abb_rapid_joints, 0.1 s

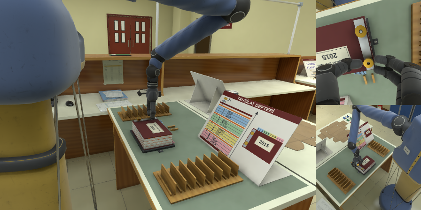R joints 61 82 -102 126 -58 -26 129, 392 -485 891, 0 1 -100, 100 -2 0, 28, tips 0 -26 159, 15 23 160, -15 24 161. Torso joints 922. Base. Camera -664 -378 1333, 94 -12 -33, -12 -99 3
MoveAbsJ [61.0,81.5,-101.6,126.2,-57.8,-26.0,128.6], vmax, fine, tool0;
g_MoveTo 27.6;
Set_thumb [0.0,-26.2,158.5];
Set_index [15.2,23.5,160.2];
Set_middle [-15.2,24.3,160.6];
Set_torso [922.5];
Set_base [0.0,0.0,0.0];

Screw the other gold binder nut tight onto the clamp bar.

MoveAbsJ [62.3,81.8,-102.9,126.1,-57.3,-25.4,103.8], vmax, fine, tool0;
g_MoveTo 27.0;
Set_thumb [0.0,-25.2,159.0];
Set_index [15.2,23.8,160.2];
Set_middle [-15.2,25.0,160.5];
Set_torso [921.6];
Set_base [-0.1,0.0,0.0];
